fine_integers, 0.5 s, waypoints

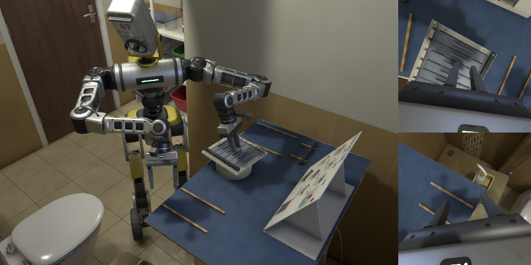R 561 -17 983, 49 -8 -87, -15 -99 0, 72. L 420 299 988, 22 22 -95, 70 -71 0, 26. Base. Camera 1411 -67 1810, -80 17 -58, 22 98 -1
56128,-1668,98305,29889,-2309,7955,7207,42006,29864,98813,-27667,-11280,-4390,2567,0,0,0

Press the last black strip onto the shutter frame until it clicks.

56123,-1674,98309,29885,-2311,7956,7207,40634,43990,98974,-22879,-18245,-3588,2567,-1,1,2
